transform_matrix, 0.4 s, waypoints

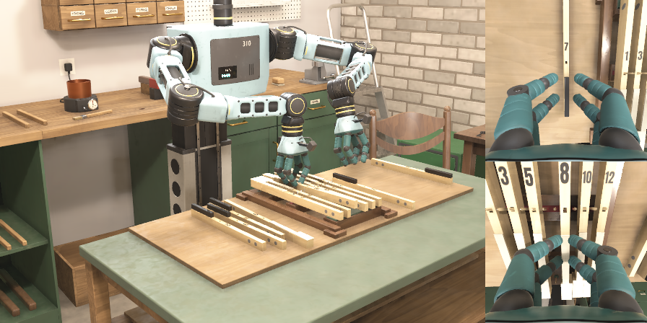R 437 -47 80, 6 -3 -100, 1 -100 3, 6, tips 19 -12 130, 19 10 131, -19 10 130, -19 -12 130. L 471 173 106, 33 -6 -94, 0 -100 6, 22, tips 19 19 131, 19 -19 131, -19 -19 132, -19 19 131. Base. Camera 1696 -1213 652, -76 59 -29, 62 78 -2
right matrix: 0.998 0.007 0.062 0.437 0.009 -0.999 -0.032 -0.047 0.062 0.033 -0.998 0.080; gripper: 0.006; thumb: 0.019 -0.012 0.130; index: 0.019 0.010 0.131; middle: -0.019 0.010 0.130; ring: -0.019 -0.012 0.130
left matrix: 0.943 -0.003 0.333 0.471 0.017 -0.998 -0.059 0.173 0.332 0.062 -0.941 0.106; gripper: 0.022; thumb: 0.019 0.019 0.131; index: 0.019 -0.019 0.131; middle: -0.019 -0.019 0.132; ring: -0.019 0.019 0.131
base: 0.000 0.000 0.000

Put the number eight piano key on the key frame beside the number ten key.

right matrix: 0.998 0.009 0.066 0.437 0.011 -0.999 -0.033 -0.048 0.066 0.034 -0.997 0.079; gripper: 0.010; thumb: 0.019 -0.014 0.130; index: 0.019 0.012 0.131; middle: -0.019 0.012 0.130; ring: -0.019 -0.014 0.130
left matrix: 0.943 -0.003 0.333 0.471 0.017 -0.998 -0.058 0.173 0.332 0.061 -0.941 0.106; thumb: 0.019 0.019 0.132; middle: -0.019 -0.019 0.131
